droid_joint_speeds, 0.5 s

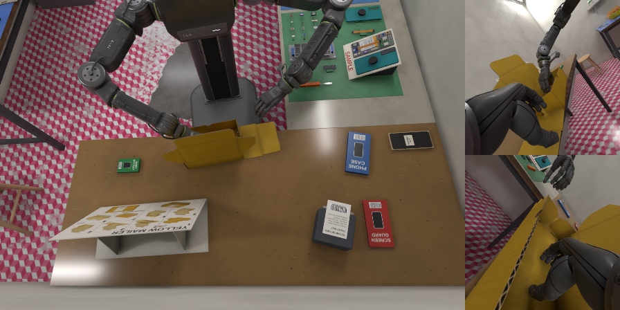R joints 84 40 -106 97 93 -32 -31, 525 -71 15, 18 -1 -98, 18 98 2, 48, tips 11 11 104, 17 71 105, 3 73 105, -11 74 102, -23 76 91. L joints 51 78 -71 121 124 -25 -54, 426 178 80, 13 -41 -90, -44 79 -42, 44, tips 12 -7 104, 17 -62 105, 3 -64 105, -10 -65 102, -23 -66 92. Torso joints 662. Base. Camera 1021 98 1089, -38 -5 -92, 12 99 -11

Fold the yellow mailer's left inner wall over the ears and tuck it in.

[0.00, 0.00, 0.00, 0.00, 0.00, 0.00, 0.00, 0.33, 0.000, 0.000, 0.000, 0.001, 0.002, -0.001, 0.000, 0.000, 0.000, 0.000, 0.000, 0.000, 0.000, 0.000, 0.000, -0.85, -0.60, 0.81, -0.83, 0.44, -0.75, -0.96, 0.64, 0.000, -0.016, -0.001, 0.000, 0.010, -0.002, 0.000, 0.007, -0.002, 0.000, 0.000, 0.000, 0.000, 0.000, 0.000, 0.001, 0.000, 0.000, 0.000]
